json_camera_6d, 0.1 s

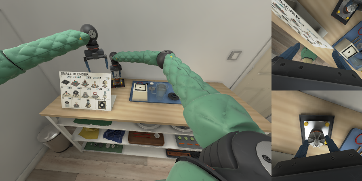R -204 -155 983, 0 79 62, 91 -25 32, 57. L -262 -156 637, -1 79 61, 91 -26 34, 110. Base. Camera 591, 0 -79 -62
{"right": {"position": [-0.204, -0.155, 0.983], "rotation": [-0.410, -0.565, 0.716, 0.912, -0.252, 0.323], "gripper": 0.057}, "left": {"position": [-0.262, -0.156, 0.637], "rotation": [-0.425, -0.558, 0.712, 0.905, -0.257, 0.338], "gripper": 0.110}, "base": [0.000, 0.000, 0.000]}

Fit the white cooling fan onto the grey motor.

{"right": {"position": [-0.204, -0.152, 0.986], "rotation": [-0.410, -0.566, 0.715, 0.912, -0.252, 0.323], "gripper": 0.054}, "left": {"position": [-0.262, -0.156, 0.637], "rotation": [-0.425, -0.559, 0.712, 0.905, -0.258, 0.338], "gripper": 0.110}, "base": [0.000, 0.000, 0.000]}
